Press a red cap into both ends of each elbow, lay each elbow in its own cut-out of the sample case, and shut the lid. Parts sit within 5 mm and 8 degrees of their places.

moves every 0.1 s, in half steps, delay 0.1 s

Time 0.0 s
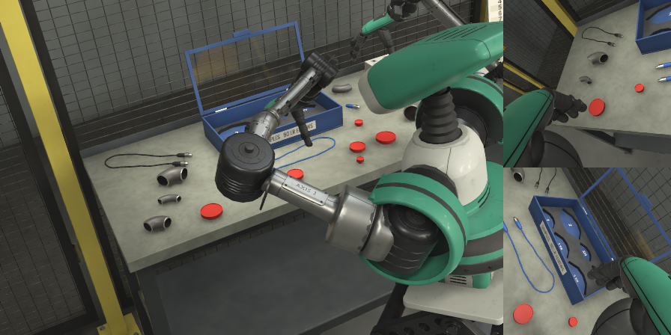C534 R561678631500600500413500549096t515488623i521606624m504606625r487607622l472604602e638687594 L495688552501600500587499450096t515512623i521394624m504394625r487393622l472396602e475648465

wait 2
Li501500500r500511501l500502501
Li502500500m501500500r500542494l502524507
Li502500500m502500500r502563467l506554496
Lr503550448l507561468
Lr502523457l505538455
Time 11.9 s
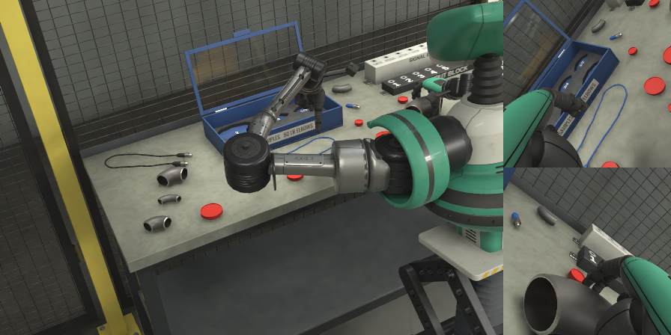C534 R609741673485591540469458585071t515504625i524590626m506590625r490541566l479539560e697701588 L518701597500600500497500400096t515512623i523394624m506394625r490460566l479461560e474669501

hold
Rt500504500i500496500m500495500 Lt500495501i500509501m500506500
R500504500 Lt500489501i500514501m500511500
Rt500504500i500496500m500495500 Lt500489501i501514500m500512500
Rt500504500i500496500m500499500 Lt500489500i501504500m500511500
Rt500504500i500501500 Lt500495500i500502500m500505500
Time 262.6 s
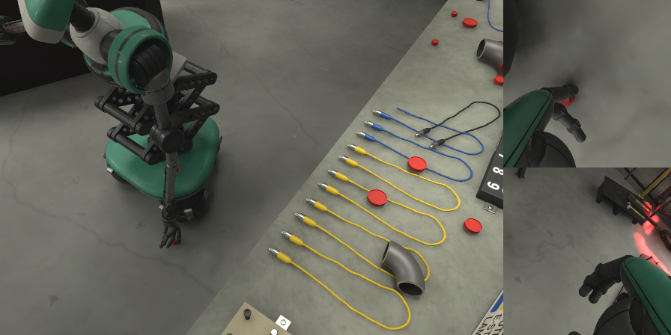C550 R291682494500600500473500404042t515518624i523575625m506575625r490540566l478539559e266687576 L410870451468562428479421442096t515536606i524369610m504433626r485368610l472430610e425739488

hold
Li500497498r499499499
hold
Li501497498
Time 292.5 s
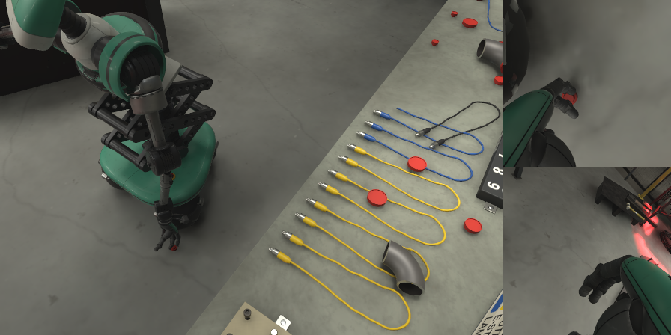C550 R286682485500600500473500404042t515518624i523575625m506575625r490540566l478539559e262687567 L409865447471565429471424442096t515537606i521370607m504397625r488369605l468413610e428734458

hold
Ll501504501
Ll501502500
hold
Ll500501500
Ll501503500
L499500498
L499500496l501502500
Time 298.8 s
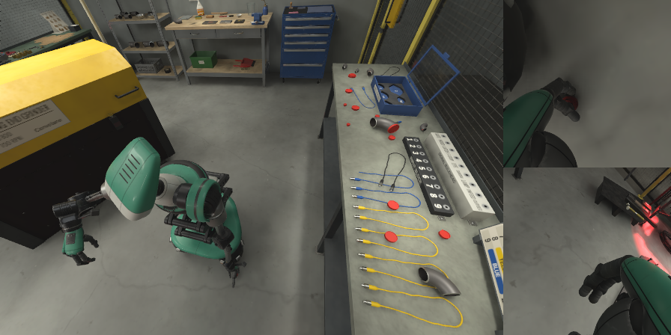C549 R318709321500600500512500401042t515518624i523575625m506575625r490540566l478539559e264714388 L446899334502571429495430429096t515537606i521370607m504400626r488369605l471426611e445764356

Lm500493499
hold
hold
Lm499493499
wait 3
L498500498m500493499
L498500496496500500500
Lm501493499
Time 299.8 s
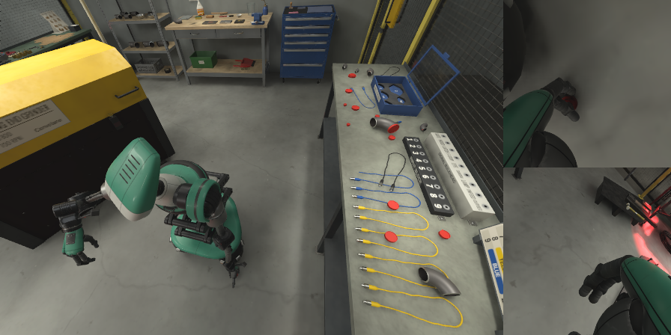C549 R318709321500600500512500401042t515518624i523575625m506575625r490540566l478539559e264714388 L446899333502571429495430429096t515537606i521370607m504399625r488369605l471426611e446764355

L500498494
L500498494494500500500
L500500494m500493499
L500500494m500493499
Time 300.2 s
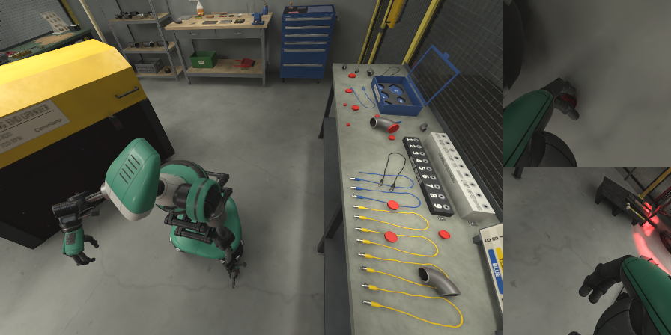C549 R318709321500600500512500401042t515518624i523575625m506575625r490540566l478539559e264714388 L446898333501570429495429430096t515537606i521370607m505398625r488369605l471426611e447764355

L500498494494500498500m500493499
L501498492
L500498494494500500500m500493499
hold
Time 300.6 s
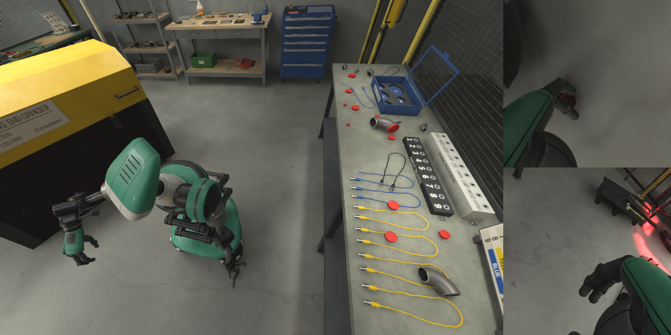C549 R318709321500600500512500401042t515518624i523575625m506575625r490540566l478539559e264714388 L446898332502569428495428431096t515537606i521370607m504397625r488369604l471426611e446764355

hold
Lm499493499
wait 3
Lm500493499
hold
Lm501493499
hold
hold
L498498496
L498496496
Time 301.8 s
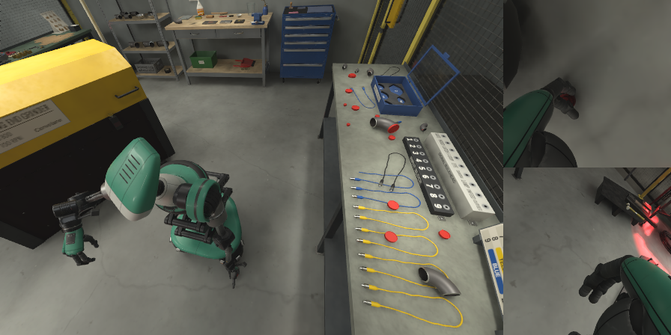C549 R318709321500600500512500401042t515518624i523575625m506575625r490540566l478539559e264714388 L446898332502569428496428431096t515537606i521370607m505396625r487369604l471426611e447764355

L498494496
L500490498m499493499
L500486500m498493498
L500480498m499496499
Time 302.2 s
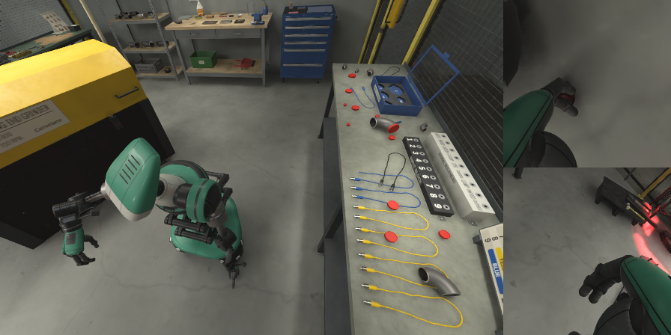C549 R318709321500600500512500401042t515518624i523575625m506575625r490540566l478539559e264714388 L446897332502568427495427432096t515537606i521370607m505390624r487369604l471426611e450763353

L500478500m500499500
L500476500
L500480500m500500501
L502486500m500500501
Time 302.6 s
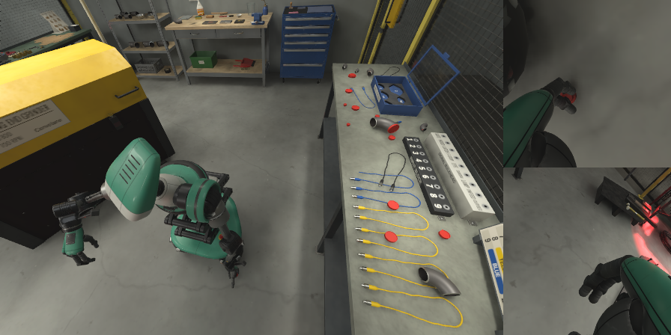C549 R318709321500600500512500401042t515518624i523575625m506575625r490540566l478539559e264714388 L446892332502568426495427432096t515537606i521370607m504387624r488369604l471426611e458760347

hold
L500498500
hold
hold
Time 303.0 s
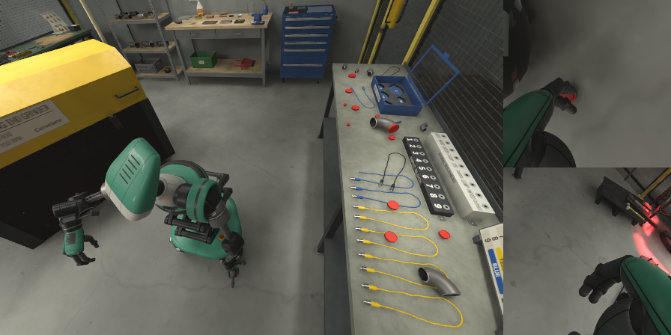C549 R318709321500600500512500401042t515518624i523575625m506575625r490540566l478539559e264714388 L446891331502568426495426432096t515537606i521370607m504387624r488369604l471426611e460759346

Lm500506501
Lm500507501
Lm500507501
Lm500507501
Lm500507501
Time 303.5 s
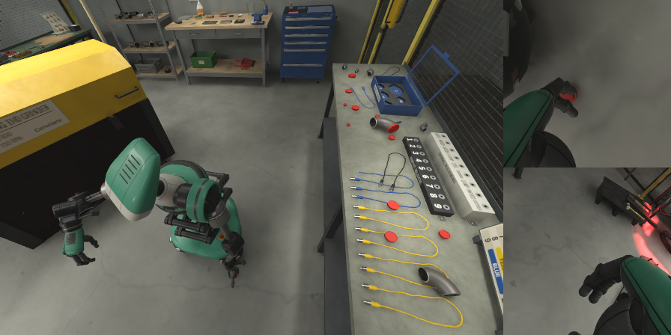C549 R318709321500600500512500401042t515518624i523575625m506575625r490540566l478539559e264714388 L446891331502568426495426432096t515537606i521370607m504393625r488369604l471426611e460759346

hold
Lm500504500
hold
Lm500502499
Lm500502499
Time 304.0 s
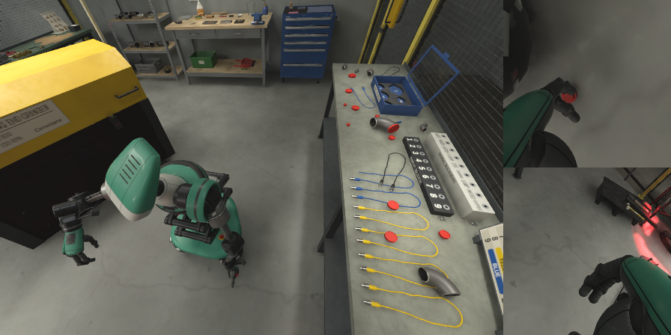C549 R318709321500600500512500401042t515518624i523575625m506575625r490540566l478539559e264714388 L446891331502568426495426432096t515537606i521370607m504404625r488369604l471426611e460759346

Lm500502499
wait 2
L500502502
L500504502502500500500
L502508502
L502510502502500502500
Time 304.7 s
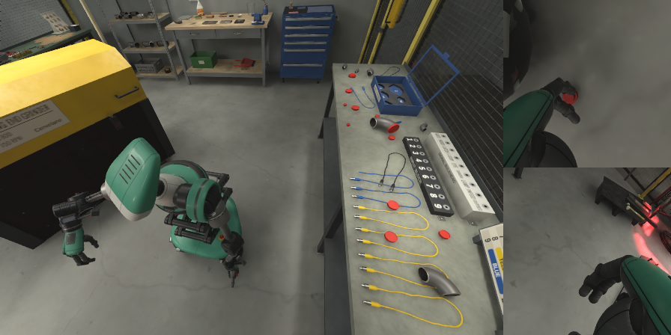C549 R318709321500600500512500401042t515518624i523575625m506575625r490540566l478539559e264714388 L446891332502568427495427432096t515537606i521370607m504404625r488369604l471426611e459759346

L502510506504500504500
L502510504504500502500
L502508504
L500506502502500502500
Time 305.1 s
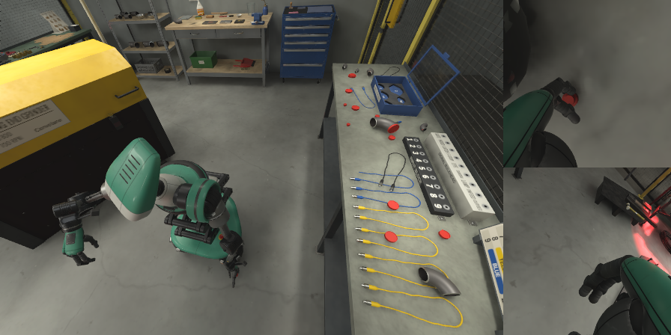C549 R318709321500600500512500401042t515518624i523575625m506575625r490540566l478539559e264714388 L446894333501570428496428430096t515537606i521370607m504404625r488369604l471426611e457760348

hold
hold
L500500502
hold
hold
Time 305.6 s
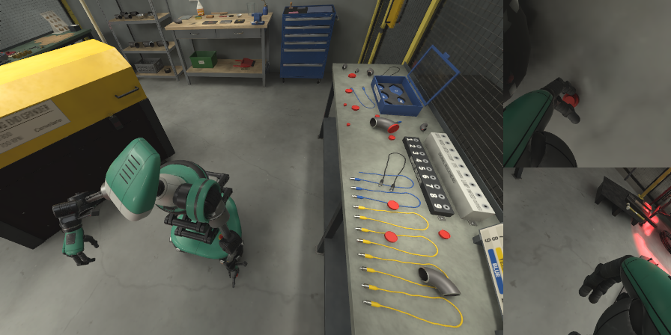C549 R318709321500600500512500401042t515518624i523575625m506575625r490540566l478539559e264714388 L447894333500570429497429430096t515537606i521370607m504404625r488369604l471426611e456761348

L500500500
L500502500
L500506500
L500508500
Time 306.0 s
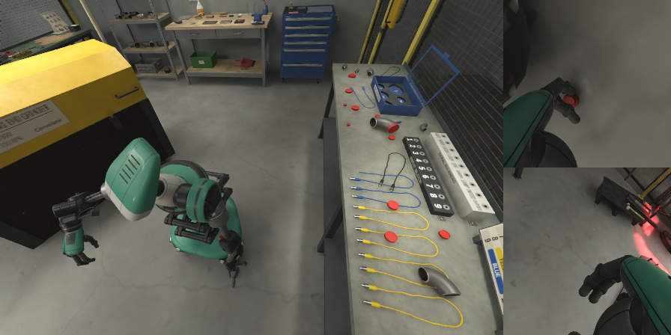C549 R318709321500600500512500401042t515518624i523575625m506575625r490540566l478539559e264714388 L447895333500570429497429430096t515537606i521370607m504404625r488369604l471426611e456761349

L500508500
L500508500
L500508500
L502508500
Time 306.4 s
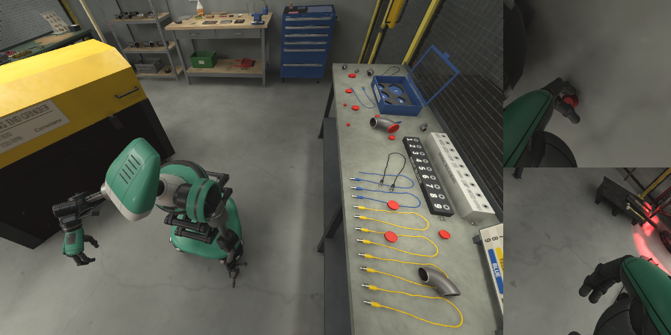C549 R318709321500600500512500401042t515518624i523575625m506575625r490540566l478539559e264714388 L447897333500570429497429430096t515537606i521370607m504404625r488369604l471426611e452763352

L500506500
L500504500
hold
hold
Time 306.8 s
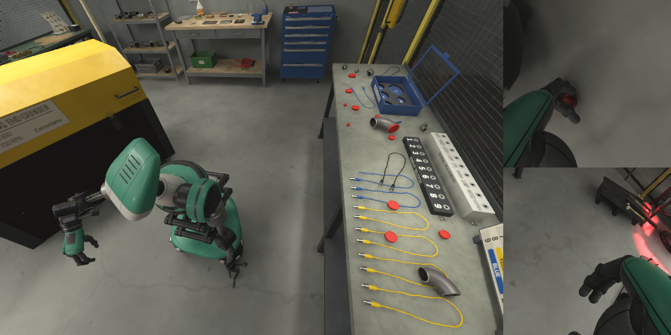C549 R318709321500600500512500401042t515518624i523575625m506575625r490540566l478539559e264714388 L447898333500570429497429430096t515537606i521370607m504404625r488369604l471426611e449764354

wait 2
L500500498
L500500496
L498498496
L498498494
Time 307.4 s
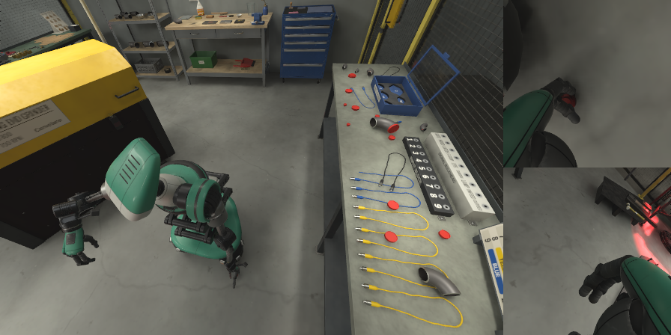C549 R318709321500600500512500401042t515518624i523575625m506575625r490540566l478539559e264714388 L447898333500570429497429430096t515537606i521370607m504404625r488369604l471426611e448764354

L500500494
L500500494
hold
hold
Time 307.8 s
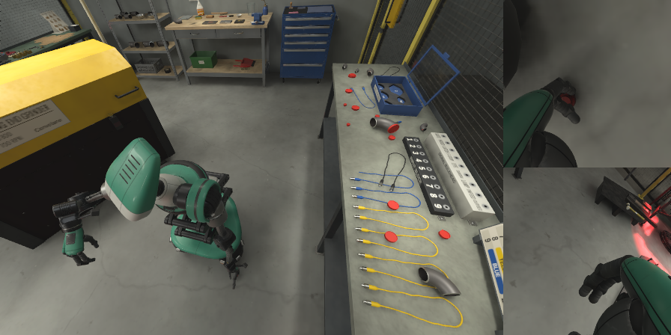C549 R318709321500600500512500401042t515518624i523575625m506575625r490540566l478539559e264714388 L447898331500570429497429430096t515537606i521370607m504404625r488369604l471426611e448764354

hold
Lm500493499
hold
Lm500493499
Lm500493499
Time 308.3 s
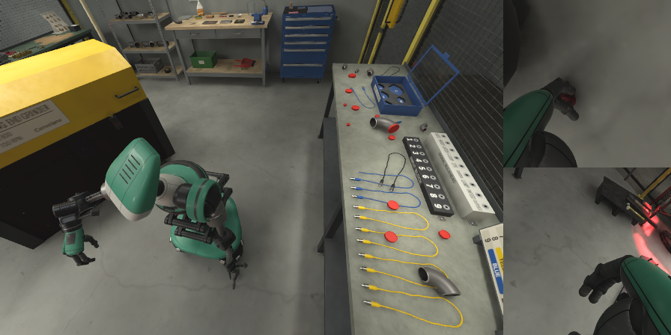C549 R318709321500600500512500401042t515518624i523575625m506575625r490540566l478539559e264714388 L447898331500570429497429430096t515537606i521370607m504398624r488369604l471426611e448764354

Lm500493499
Lm500493499
Lm501493499
hold
Lm502493498
hold
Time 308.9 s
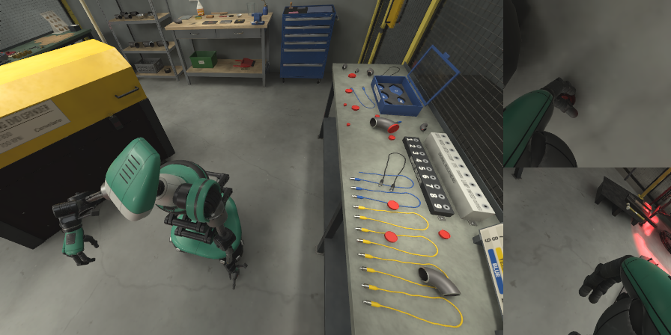C549 R318709321500600500512500401042t515518624i523575625m506575625r490540566l478539559e264714388 L447898331500570429497429430096t515537606i521370607m504394624r488369604l471426611e448763354

hold
hold
Lm500493499
L500500498
Lm499493498
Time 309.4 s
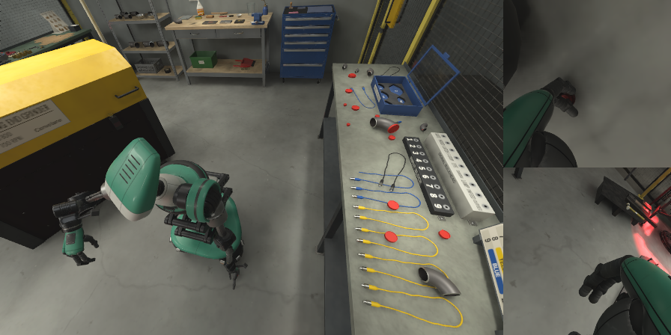C549 R318709321500600500512500401042t515518624i523575625m506575625r490540566l478539559e264714388 L447898331500570429497429430096t515537606i522370607m505393624r488369604l471426611e448763354

L498500496m499493498
L498500494m499493498
Lm499493498
L498500496
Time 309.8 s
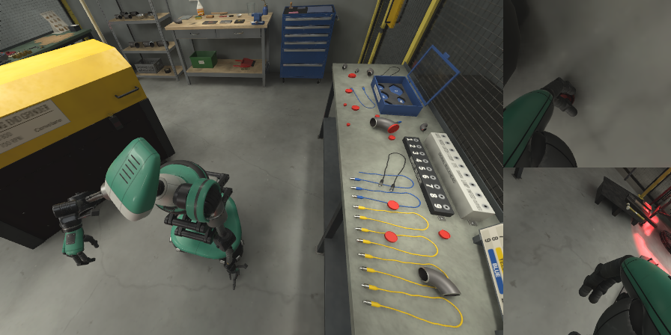C549 R318709321500600500512500401042t515518624i523575625m506575625r490540566l478539559e264714388 L447898331500571429497429429096t515537606i521370607m504391623r487368604l471426611e448763353

L498500496
Lm500493498
hold
Lm501493498
hold
Lm502493498
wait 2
L498500496
Lm501493498
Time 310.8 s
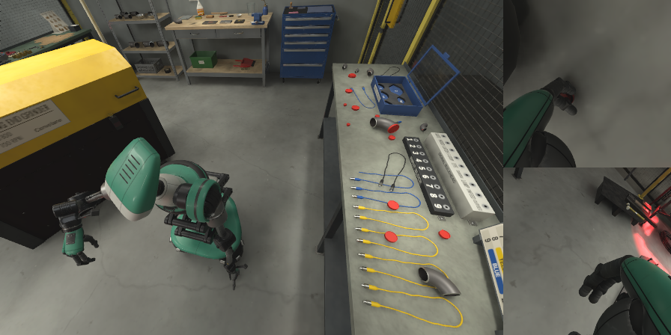C549 R318709321500600500512500401042t515518624i523575625m506575625r490540566l478539559e264714388 L447898330500571430498430429096t515537606i522370607m505390623r487368604l471426611e448763353

L498500496m500493498
L498502496
Lm499494498
hold
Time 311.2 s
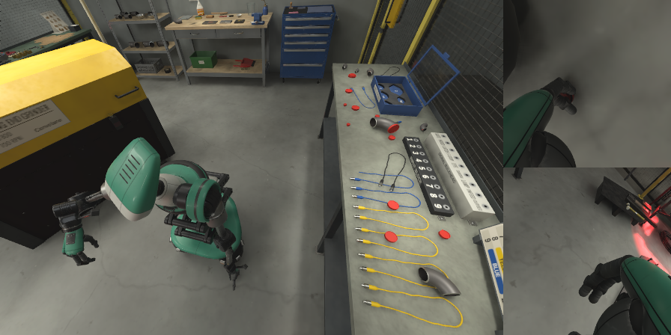C549 R318709321500600500512500401042t515518624i523575625m506575625r490540566l478539559e264714388 L447898330500571430498430429096t515537606i522370607m504389622r487368604l471426611e448763353

hold
Lm499501501
Lm500500501r501500500
hold
Lm500498500r501499499
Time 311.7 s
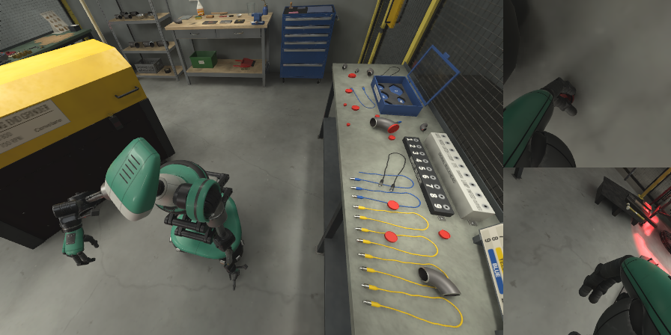C549 R318709321500600500512500401042t515518624i523575625m506575625r490540566l478539559e264714388 L447898330500572430497430428096t515537606i522370607m504392623r487370605l471426611e447763353

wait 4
Lr500500501
Lr500501501
Lm500497499
Lm500498499
hold
hold
L497500492m500497500
hold
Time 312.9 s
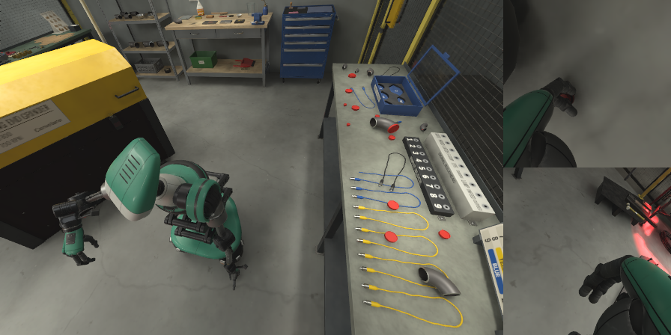C549 R318709321500600500512500401042t515518624i523575625m506575625r490540566l478539559e264714388 L447898330500571430497430429096t515537606i522370607m504392623r487369605l471426611e447763353

hold
L497500490
L497500488
hold
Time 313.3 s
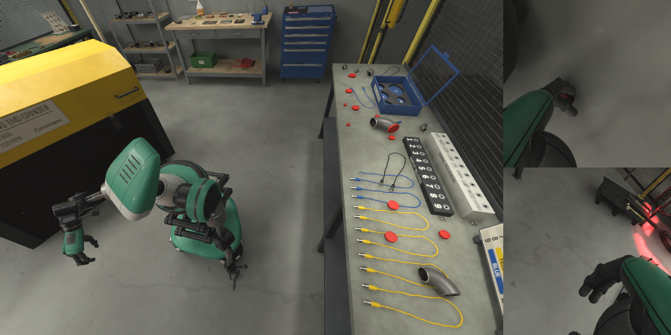C549 R318709321500600500512500401042t515518624i523575625m506575625r490540566l478539559e264714388 L447898330500572430497430428096t515537606i522370607m504392623r487369605l471426611e447763353

hold
hold
hold
hold
Lm501497499
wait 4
Li500501501
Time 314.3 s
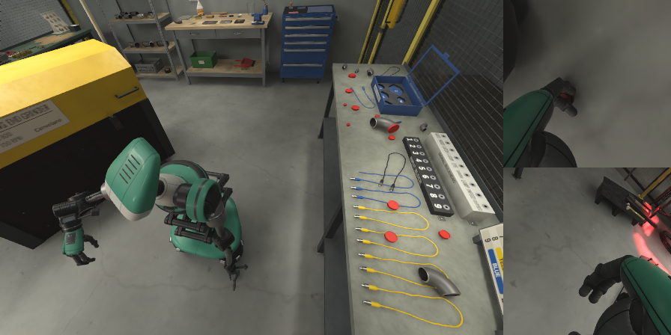C549 R318709321500600500512500401042t515518624i523575625m506575625r490540566l478539559e264714388 L447898330500572430497430428096t515537606i522370607m504392623r487369605l471426611e446764353

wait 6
Li500501501
hold
hold
hold
hold
Lr501501500
hold
hold
Li499501500
hold
hold
Li500501501
Lm501496499
hold
hold
Lr500500501
L496498494
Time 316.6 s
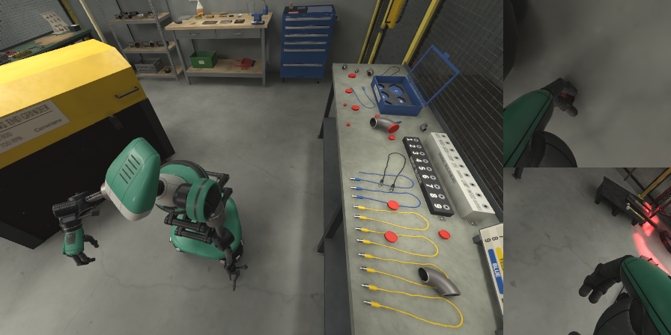C549 R318709321500600500512500401042t515518624i523575625m506575625r490540566l478539559e264714388 L447898329500571430497430429096t515537606i523371608m505393623r487370604l471426611e446764354

hold
L496498494
L498496496i499500500m500498500
L498494496r500500499
